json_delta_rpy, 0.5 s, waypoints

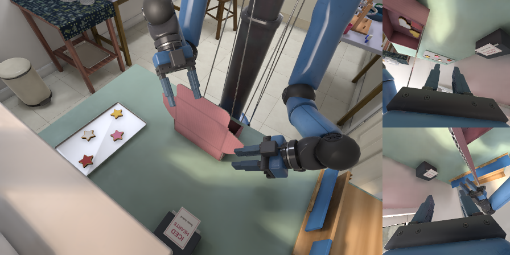R 528 -27 325, 44 60 -67, -80 59 0, 62. L 561 166 220, 17 -75 -64, 98 22 0, 32. Base. Camera 847 145 722, -51 -23 -83, -48 88 5

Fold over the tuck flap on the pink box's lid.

{"right": {"position": {"x": 0.2, "y": -0.3, "z": -0.3}}, "left": {"position": {"x": 0.4, "y": -0.1, "z": -0.4}, "rotation": {"roll": 0.1, "pitch": 0.1, "yaw": 0.1}}, "base": {"forward": -24.9, "left": 18.7, "turn_left": -1.0}}
